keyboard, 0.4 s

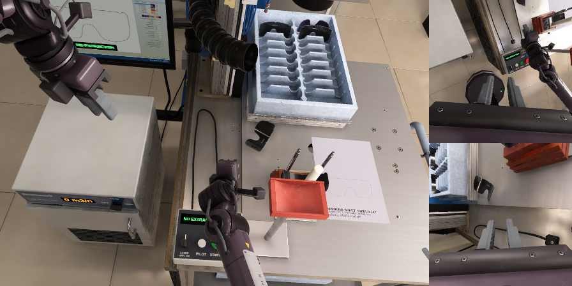R 110 799 408, 30 67 68, 9 69 -72, 20. L -171 461 350, 31 95 1, 86 -27 -44, 24. Camera 909, 5 85 53, 100 -6 0

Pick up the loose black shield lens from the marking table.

R> d27 f16 w48 i4 e13 j10 L> d10 f2 w13 e4 l4
